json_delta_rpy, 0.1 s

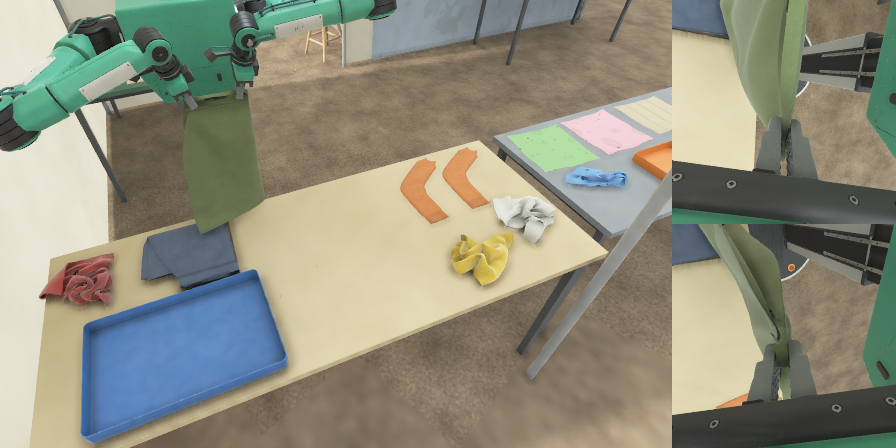R 294 -29 1278, -30 23 -93, -95 -7 29, 11. L 291 110 1277, -30 -20 -93, -95 6 30, 6. Base. Camera 1458 -4 1870, -66 23 -72, 35 94 -2

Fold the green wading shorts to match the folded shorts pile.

{"right": {"position": {"x": -1.0, "y": 0.5, "z": 0.3}, "grip": 0.06}, "left": {"position": {"x": -0.7, "y": 0.6, "z": 0.0}}}
